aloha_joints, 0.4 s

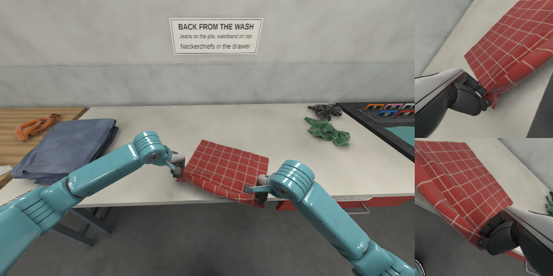R joints 25 29 -34 132 20 -113 58, 379 -181 862, -26 6 -96, 94 -21 -27, 0, tips 13 45 122, 22 53 125, 4 53 125. L joints 55 33 -59 109 42 -86 40, 475 118 870, -20 8 -98, -91 35 21, 0, tips 16 -48 122, 23 -54 126, 3 -45 123. Torso joints 297. Base. Head 0 42. Camera 156 0 1358, 74 0 -67, 0 -100 0
[0.965, 0.576, -1.025, 1.907, 0.731, -1.496, 0.695, 0.00, 0.016, -0.048, 0.122, 0.023, -0.054, 0.126, 0.003, -0.045, 0.123, 0.441, 0.515, -0.590, 2.299, 0.349, -1.974, 1.005, 0.00, 0.013, 0.045, 0.122, 0.022, 0.053, 0.125, 0.004, 0.053, 0.125, 0.297, 0.000, 0.000, 0.000, 0.000, 0.736]

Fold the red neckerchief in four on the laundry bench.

[1.033, 0.487, -1.019, 1.717, 0.765, -1.455, 0.582, 0.00, 0.019, -0.069, 0.110, 0.019, -0.033, 0.116, 0.005, -0.041, 0.120, 0.494, 0.501, -0.568, 2.215, 0.358, -1.948, 0.980, 0.00, 0.018, 0.067, 0.111, 0.019, 0.036, 0.116, 0.005, 0.045, 0.120, 0.297, 0.000, 0.000, 0.000, 0.000, 0.738]
